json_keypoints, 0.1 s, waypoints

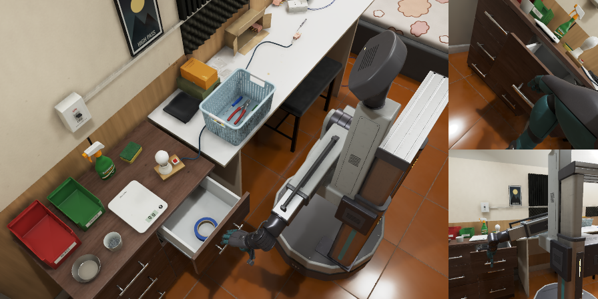R 175 590 670, -1 0 -100, 99 17 -1, 93, tips 15 -26 115, 21 118 110, 4 120 113, -12 121 109, -29 115 88. Camera -231 1072 2332, 38 -42 -82, -79 -61 -5
{"arm": {"points": [175.4, 590.7, 789.7, 119.0, 580.7, 670.1, 230.5, 600.0, 669.4], "thumb": [15.0, -25.6, 114.7], "index": [20.8, 118.3, 109.6], "middle": [3.6, 119.9, 113.4], "ring": [-12.1, 121.0, 109.5], "little": [-29.0, 114.8, 88.0]}}

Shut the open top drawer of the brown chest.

{"arm": {"points": [196.6, 590.5, 788.7, 140.1, 581.0, 669.1, 251.5, 600.7, 668.4], "thumb": [14.5, -26.1, 114.9], "index": [20.7, 117.7, 110.3], "middle": [3.7, 119.5, 113.7], "ring": [-12.1, 120.8, 109.5], "little": [-29.3, 114.4, 88.5]}}
